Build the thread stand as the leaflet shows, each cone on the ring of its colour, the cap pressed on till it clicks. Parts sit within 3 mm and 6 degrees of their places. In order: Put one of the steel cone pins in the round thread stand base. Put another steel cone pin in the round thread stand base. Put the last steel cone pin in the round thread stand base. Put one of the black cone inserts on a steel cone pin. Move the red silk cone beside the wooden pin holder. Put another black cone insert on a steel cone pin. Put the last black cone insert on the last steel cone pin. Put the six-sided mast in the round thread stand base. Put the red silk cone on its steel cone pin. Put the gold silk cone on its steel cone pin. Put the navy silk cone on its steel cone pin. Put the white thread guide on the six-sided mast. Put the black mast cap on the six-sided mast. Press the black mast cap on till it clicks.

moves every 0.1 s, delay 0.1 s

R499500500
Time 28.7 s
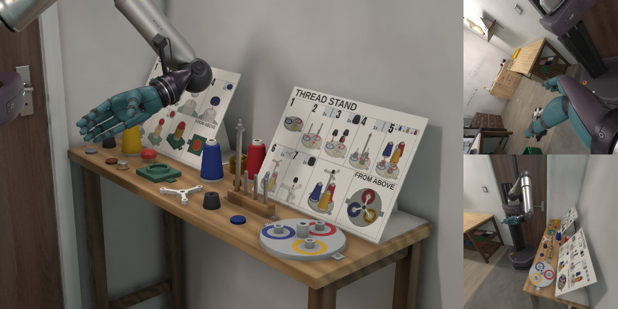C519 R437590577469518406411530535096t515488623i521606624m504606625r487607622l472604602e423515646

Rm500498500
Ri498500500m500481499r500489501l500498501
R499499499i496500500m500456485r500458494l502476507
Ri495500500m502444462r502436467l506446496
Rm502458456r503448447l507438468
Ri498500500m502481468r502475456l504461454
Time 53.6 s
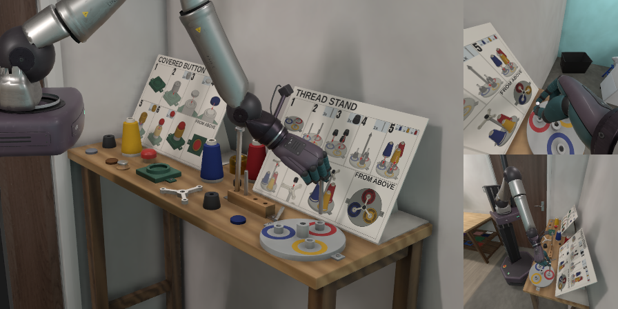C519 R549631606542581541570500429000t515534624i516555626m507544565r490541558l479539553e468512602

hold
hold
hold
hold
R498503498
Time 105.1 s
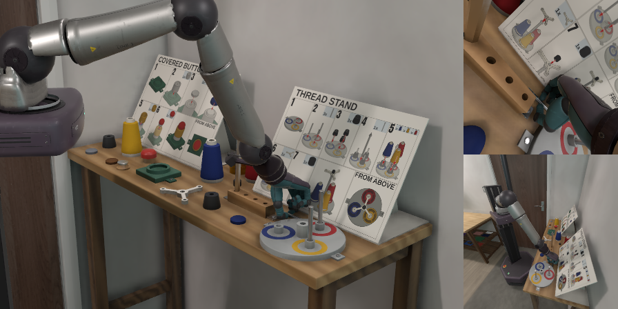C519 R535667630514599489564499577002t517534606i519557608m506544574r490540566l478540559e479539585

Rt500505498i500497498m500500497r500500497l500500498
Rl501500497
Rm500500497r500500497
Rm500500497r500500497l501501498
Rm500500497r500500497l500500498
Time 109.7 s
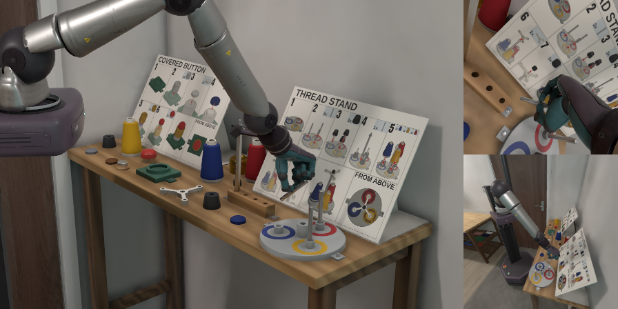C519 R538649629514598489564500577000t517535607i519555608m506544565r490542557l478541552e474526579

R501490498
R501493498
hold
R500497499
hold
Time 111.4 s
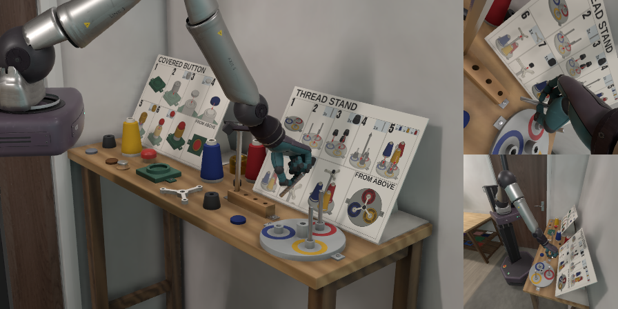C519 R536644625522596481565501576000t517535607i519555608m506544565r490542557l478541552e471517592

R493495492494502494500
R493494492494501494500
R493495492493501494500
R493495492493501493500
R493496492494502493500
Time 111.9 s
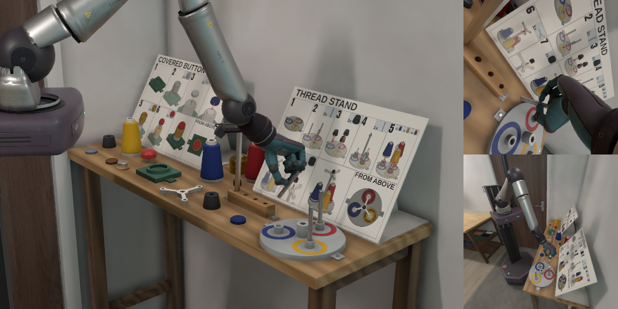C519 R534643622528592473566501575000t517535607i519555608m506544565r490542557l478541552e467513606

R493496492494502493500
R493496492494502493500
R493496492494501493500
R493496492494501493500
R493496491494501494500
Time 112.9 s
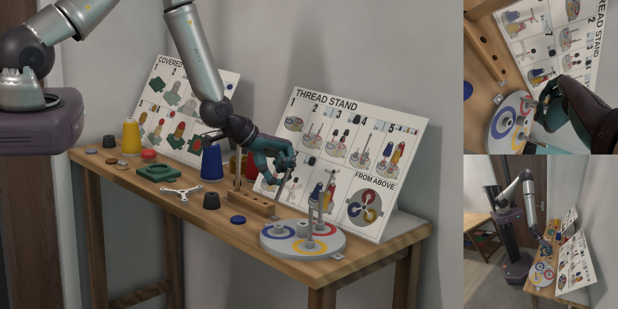C519 R530640616542580458569501572000t517535607i519555608m506544565r490542557l478541552e460514628

R496499490494501494500
R496499490494502494500
R496500490494502494500
R497500490495501494500
R498501490495501494500
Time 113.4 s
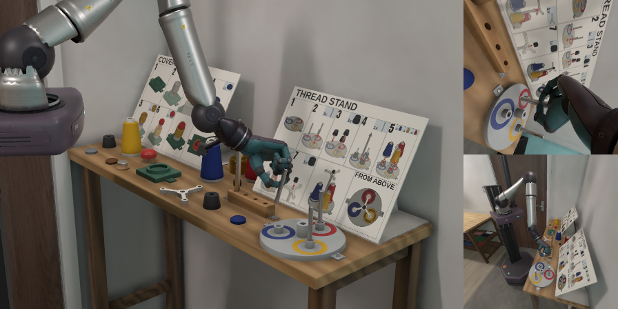C519 R528640612547573451571501571000t517535607i519555608m506544565r490542557l478541552e458518635

R498501489495501494500t501505498i500496498
R497502489494501494500
R497501489494501494500e496516517
R497501489495502494500e496517517
R498501489495502494500
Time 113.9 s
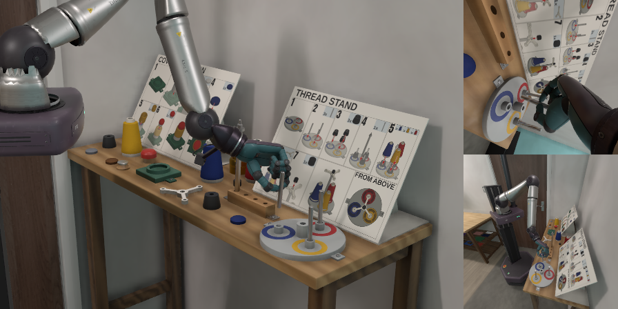C519 R528640608552566446572501570000t518535607i519555608m506544565r490542557l478541552e457523641

R498501489495502495500
R498501489495501494500
R498501490495501495500
R498503490495501495500
R498505491495501496500
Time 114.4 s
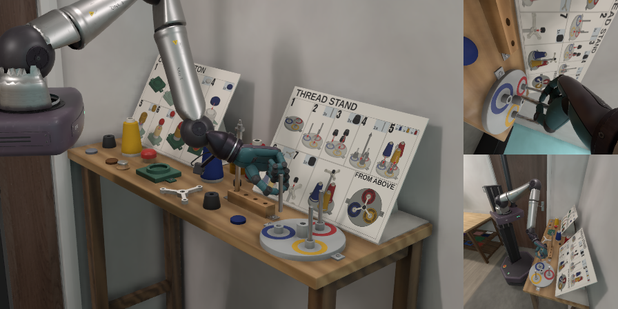C519 R528641604555559441573500568000t518535607i519555608m506544565r490542557l478541552e456529646

R498507494
R499507496498500498500
R499507498
R499505498500500499500
hold
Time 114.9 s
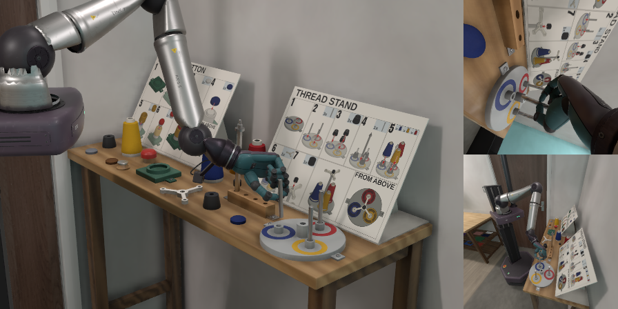C519 R528643602557554438574501568000t518535607i519555608m506544565r490542557l478541552e456534649

R499501499
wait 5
R499500499
R499501499499500501500
R498501499498500501500
R498502499
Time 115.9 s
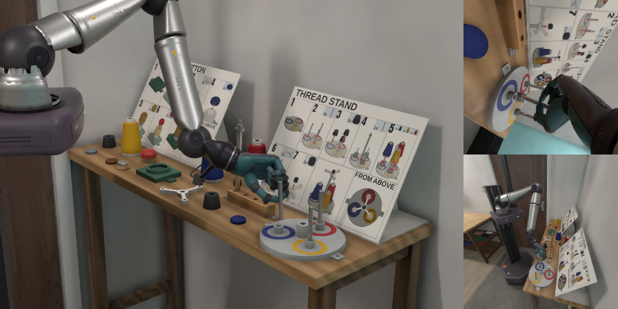C519 R527644602557554438574500568000t518535607i519555608m506544565r490542557l478541552e457536649

R498502499498500501500
R499502499498500501500
R499502499498500501500
R499502499498500501500
R498502499498500502500
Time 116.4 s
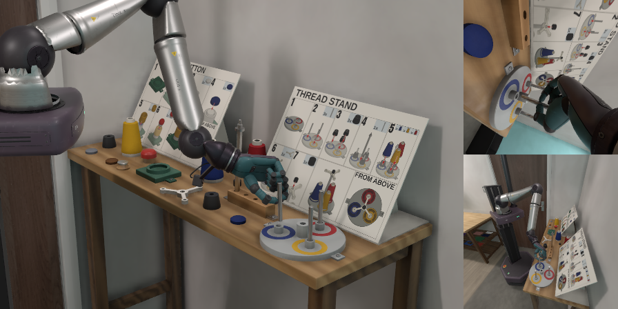C519 R527645602556553436574503568000t518535607i519555608m506544565r490542557l478541552e456536650

R498502499498500502500
R498501499498500501500
R498501499498500501500
hold
hold
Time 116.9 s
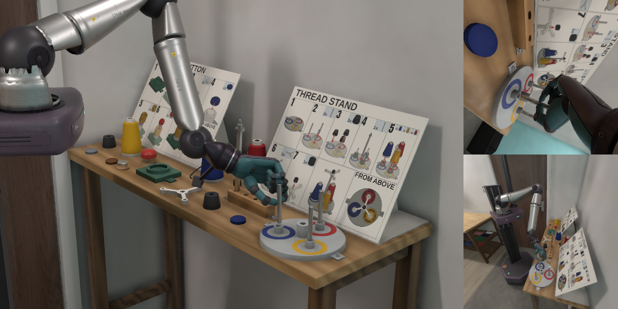C519 R527646602555553435574507567000t518535607i519555608m506544565r490542557l478541552e456537651

R499500499
hold
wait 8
R499499499500500501500
R499500499499500502500
hold
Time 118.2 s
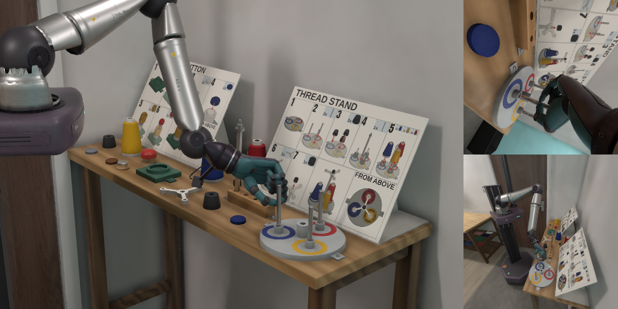C519 R527646602554553435573508567000t518535607i519555608m506544565r490542557l478541552e455537651

hold
R499500499
R499501499
R499502499
R499503499
R499503499
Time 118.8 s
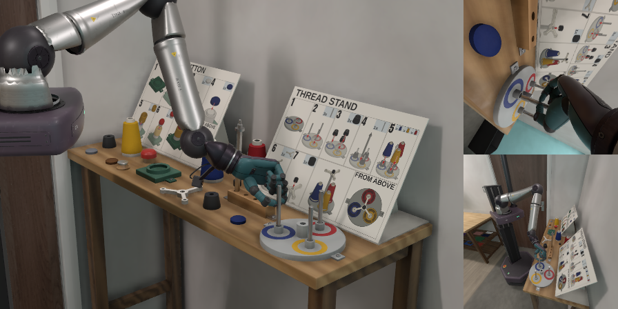C519 R527647602554553434573510567000t518535607i519555608m506544565r490542557l478541552e455537651

R499504499
R499504499t500505497
R500505499
R500506499
R499506499
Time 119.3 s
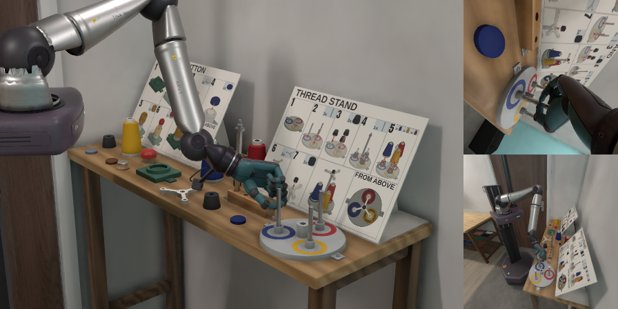C519 R527649602554553434573510567000t518535607i519555608m506544565r490542557l478541552e456539651

R499506499
R499505499
R499504499
R499503499
hold
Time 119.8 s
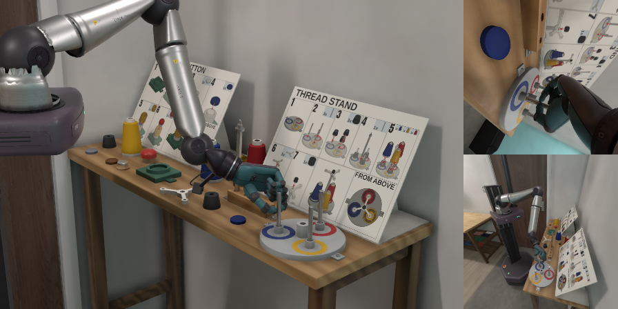C519 R527651602554553434573510567000t518535607i519555608m506544565r490542557l478541552e456541651

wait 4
Rt499503499i500498499
Rt501500500i500499500
Rt500498500i500502500
Rt500495500i499505500
Rt499490500i498513500m500500502r500500502l500500502
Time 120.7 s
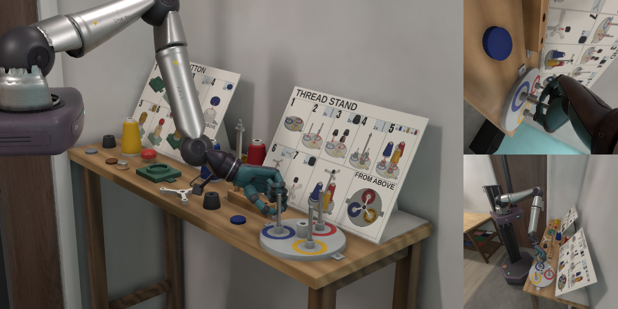C519 R527652602554553434573510567001t518534607i519556608m506544565r490542557l478541552e457542651

Rt499493500m500501504r500500503l500500503
Rm500499507r500500504l500500503
Rt500500499i500502499m500500506r500498505l501498504
Rm500499505
Rr500498503l501499503
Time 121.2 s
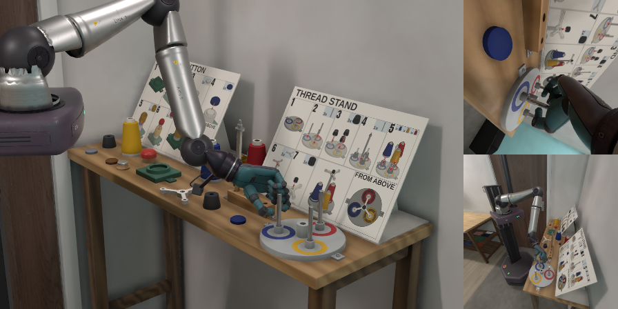C519 R527652602554553434573510567015t517526607i517568608m506544572r490541563l479540557e457542651

Rr500500502l500500502
Rr500500502
R497498502
R492496507
R487494513
R484493516501500500500
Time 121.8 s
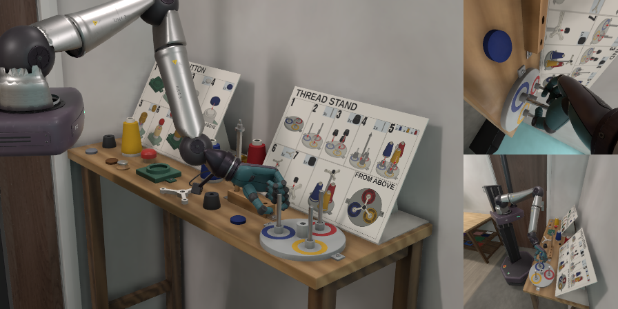C519 R526651603554553434573510567014t517527606i517568607m506543574r490540566l479539559e456541652

R483493516503501501500
R484493515506502503500
R484494513511503506500
R485494513516504508500
R485495513520506510500
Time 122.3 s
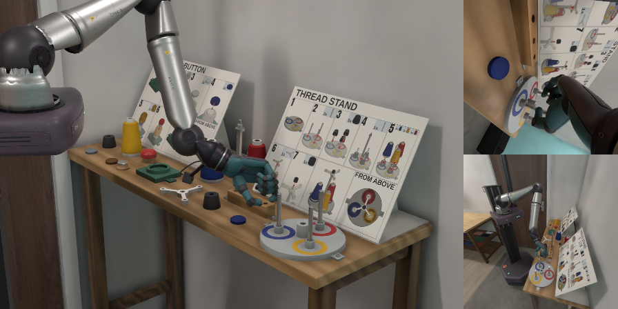C519 R520649610550559437574508567014t517527606i517568607m506543574r490540566l479539559e452536654

R486494513522506511500
R486494513523507511500
R485494513523506511500
R485494512524506512500
R485494512524506512500
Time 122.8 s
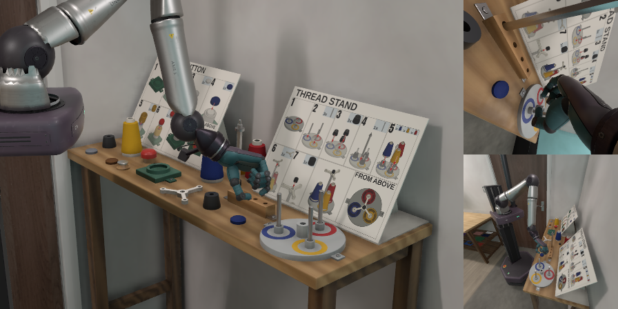C519 R514648616536581454579500561014t517527606i517568607m506543574r490540566l479539559e457522641

R486495512524506512500
R485495512524507512500
R485496512524507512500
R485496512524507512500
R485496511524506512500
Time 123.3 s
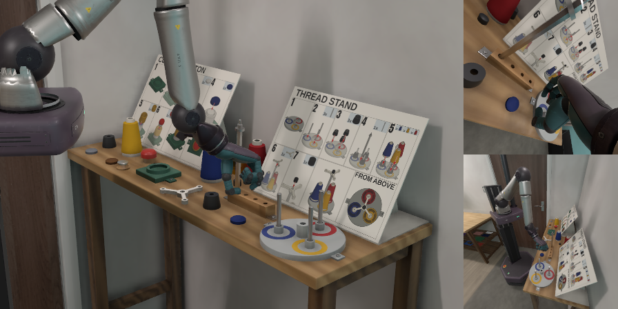C519 R508647622519596479585494553014t517527606i517568607m506543574r490540566l479539559e462512621

R485496511524506512500
R485496511524506511500
R485496511524506511500
R485497512524506512500
R485498512524506512500
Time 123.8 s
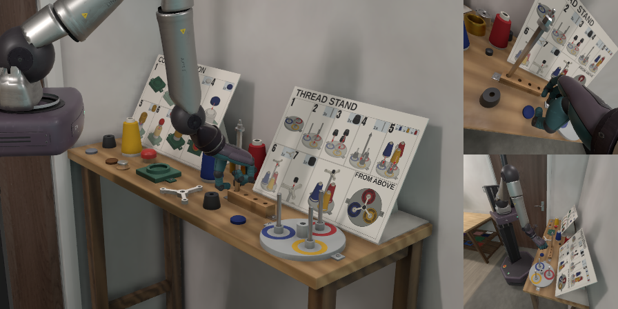C519 R501646627504600509590493544014t517527606i517568607m506543574r490540566l479539559e467510599

R485498512524507512500
R485499511524507512500
R485498512524507512500
R484499512524506512500
R485498512524506511500
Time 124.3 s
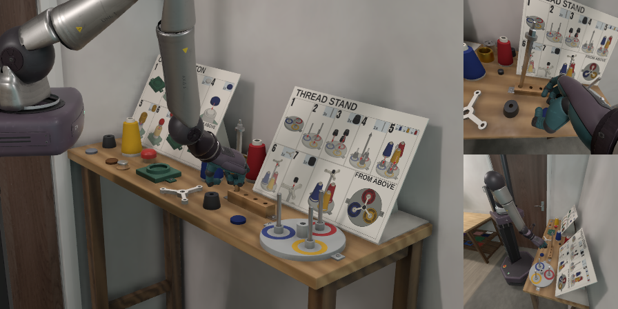C519 R495646633491591539594495533014t517527606i517568607m506543574r490540566l479539559e469517576

R485499511523506510500
R488499510520505509500
R490499508515504507500
R493499505511503505500
R495499503
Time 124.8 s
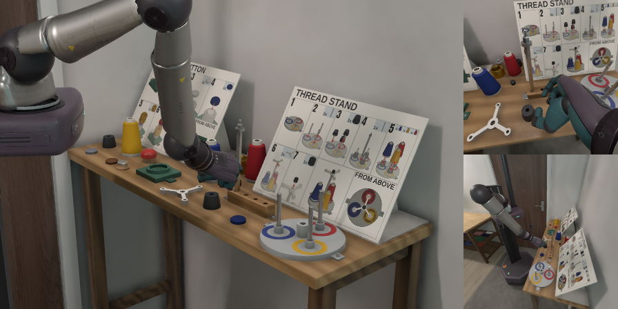C519 R490645638484576563597499526014t517527606i517568607m506543574r490540566l479539559e469530556

hold
R498500501
hold
hold
hold
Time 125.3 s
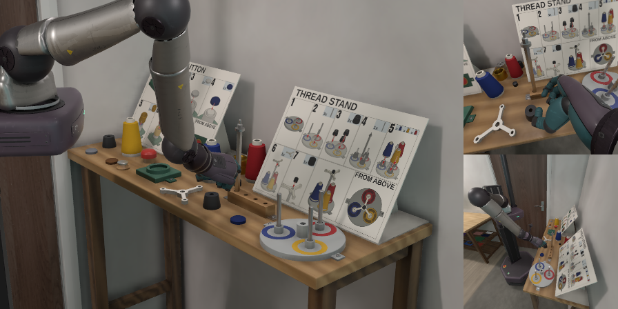C519 R490645639483573566597500525014t517527606i517568607m506543574r490540566l479539559e468534552

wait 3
Rt500499501i500501502
Rt500494509i498508511
Rt500481517i497523517
Rt500471517i498530514
Rt499470508i500525505
Rt498479500i501512500
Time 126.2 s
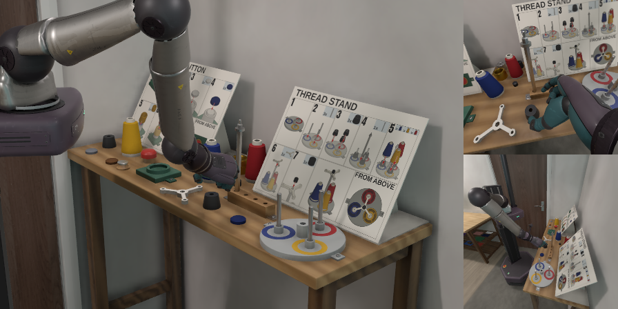C519 R490645639483573566597500525051t518503625i514596625m506543574r490540566l479539559e468534552

Ri501507499
Rt498495499
hold
Rt500502501i500498501
Rt500514501i500488501
Rt500513501
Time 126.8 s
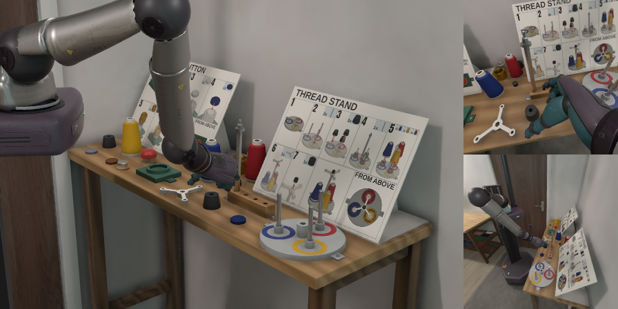C519 R490645639483573566597500525069t515489624i515603625m506543574r490540566l479539559e468534552

Rt500513500i500488500
Rt500511500i500489500
Rt500503500i500498500
Rt500508500i500493500m500500499r500500498l500500499
Rt500505500m500500501r499500500l500499500
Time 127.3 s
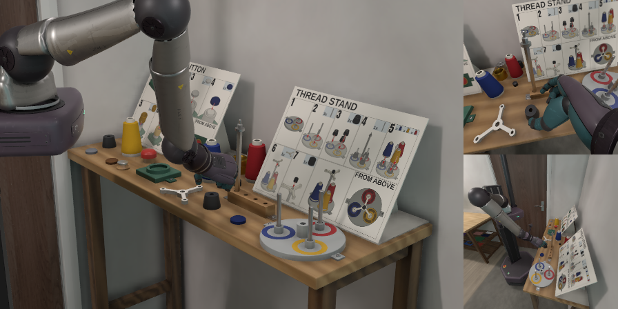C519 R490645639483573566597500525043t515507624i515587626m506543574r490540566l479539559e468534552

Rt500504500i500496500r500500501
Ri500499500m500500501r500500501l501500501
Rt500505500i500494500m500500498r500500499l501501499
Rt500499500i500499500m499500500r500500499l501500500
Rt500504500i500495500m500500499l500500499
Rt500499500i500502500m500500501r500500501l500500501
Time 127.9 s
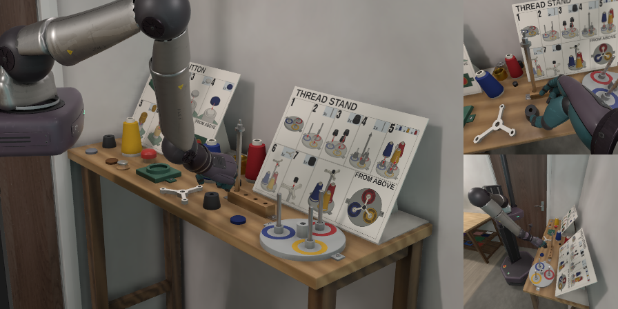C519 R490645639483573566597500525033t515513624i516579626m506543573r490540565l479539559e468534552

hold
R498502501
R498506503
R497509505
R498511506
R498512506
R498512506500500500500
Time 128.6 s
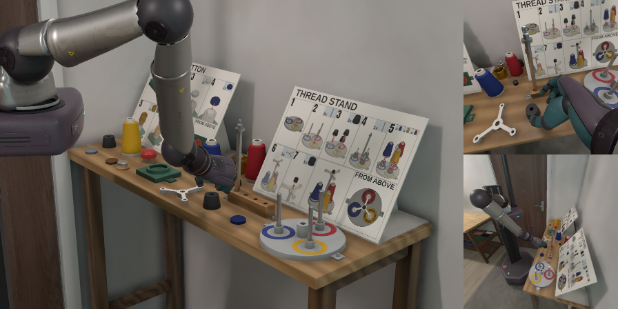C519 R489647640483573566597500525034t515513624i515580626m506543574r490540566l479539560e469536553

R497512506
R497512506
R497513506
R497514506
R498514506
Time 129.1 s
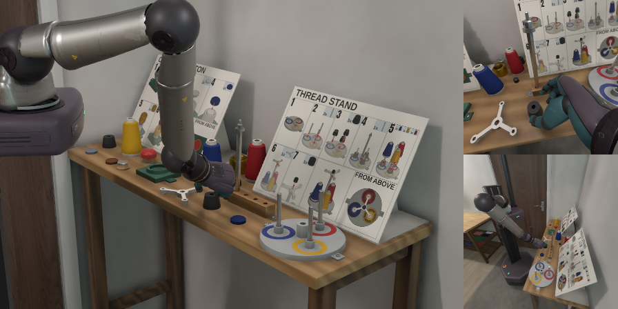C519 R488652643483573566597500525034t515513624i515580626m506543574r490540566l479539560e472541556

R497514507
R497513507
R498512506
R498510505
R498507503
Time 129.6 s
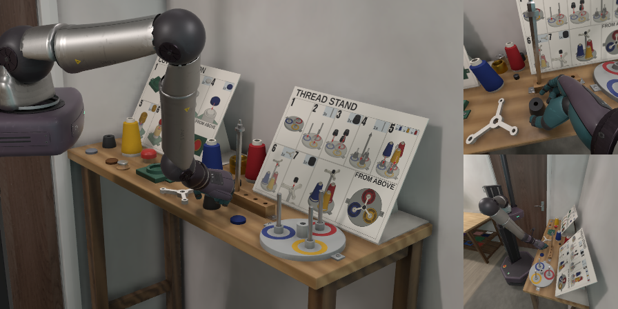C519 R488658645483573566597500525034t515513624i515580626m506543574r490540566l479539560e474546559

R498504502
hold
hold
hold
hold
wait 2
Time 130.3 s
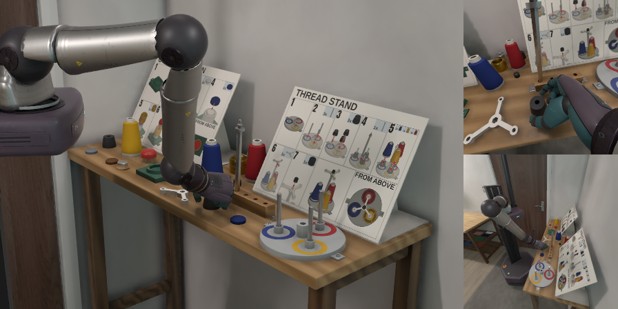C519 R488660646483573566597500525034t515513624i515580626m506543574r490540566l479539560e475548560

Rt500505500i500495500
hold
Rt500505500i500495500
Rt500504500i500495500
Rt500504500i500495500
Rt500504500i500495500
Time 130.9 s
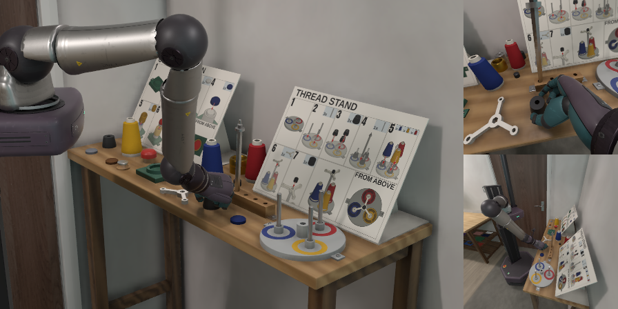C519 R488660646483573566597500525025t515518625i516574626m506543574r490540566l479539560e475548560

Rt500504500i500495500
Rt500505500i500494500
Rt500503499i500496499r500500499
Rt500507498i500493498m500500497r500500497l500500497
hold
Rt500509499i500492499m500500497r500500497l501500497
Ri501492499m500500497r500500497l501501498
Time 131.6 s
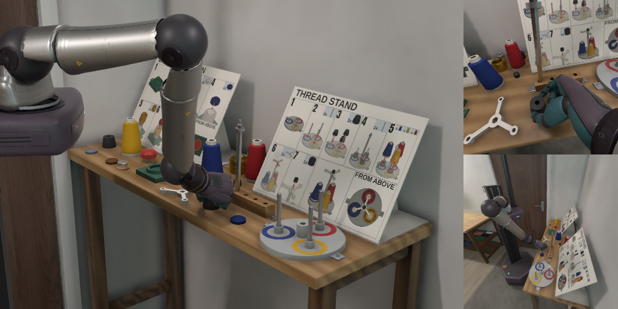C519 R488660646483573566597500525021t515521624i515570625m506544572r490540564l478539558e475548560

Rm500500497l501501498
Rm500500497r500500497l500500498
Rm500500497r500500497l500500498
hold
R500496500m500500497r500501498l500501498
R500485500
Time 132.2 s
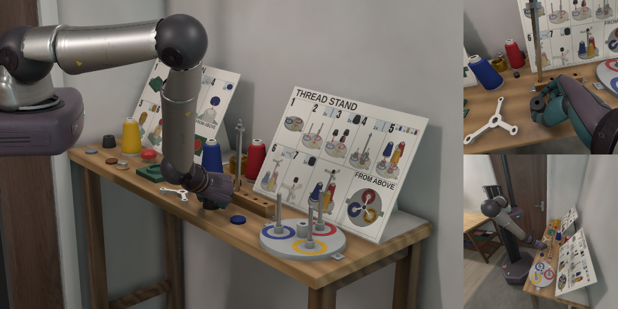C519 R488660646483573566597500525020t515521625i515570626m506544567r490540559l479540554e475548560

R503472498
R510460493i501492498m500501499r500501499
R521456486500499500500
R535460476501498500500
R545467470501497500500
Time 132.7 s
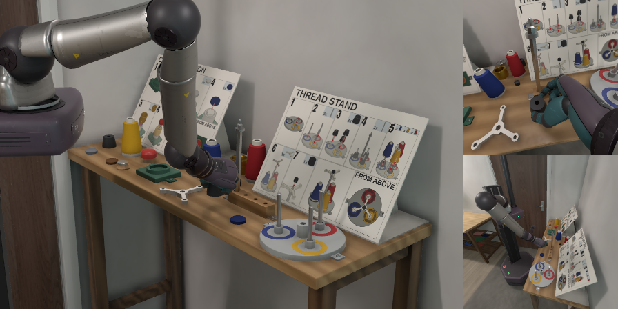C519 R491648644483573566597500525021t515521625i515569625m506544564r490542558l478541552e472539557

R546476469
R542482471
R537486474e479515465
R538486473499500499500e494490497
R546484469499499499500e508463530
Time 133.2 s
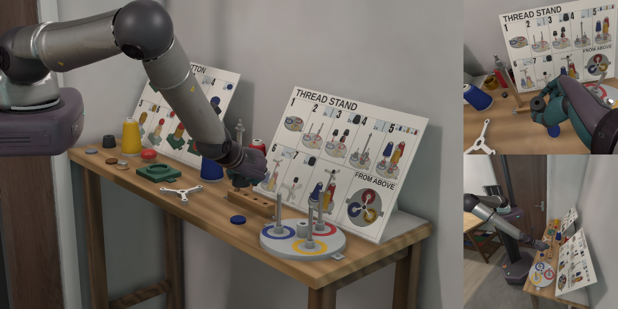C519 R507640634481572566596500528021t515521625i515569625m506545564r490542558l478541552e461540539

R553480465e516453549
R558476462500497500500e516459551
R560474461500497501500e514473544
R561473459500497501500e513487536
R560475460499497501500e514499529
